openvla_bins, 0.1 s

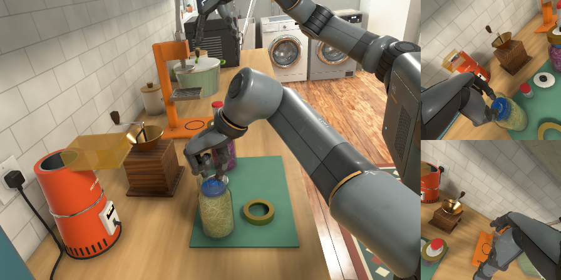R 19 -298 850, 13 86 49, -95 -3 31, 96, tips 17 -13 122, 29 106 124, 6 107 125, -18 107 121. L 0 75 631, 12 87 48, 95 4 -31, 9, tips 16 -29 123, 25 -64 125, 6 -45 64, -14 -42 57. Camera 542, -12 -87 -48

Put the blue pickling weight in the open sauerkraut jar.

128 128 128 128 128 128 255 128 128 128 128 128 128 128 128 128 128 128 128 128 116 135 128 128 128 25 128 129 128 128 127 128 128 129 132 128 129 131
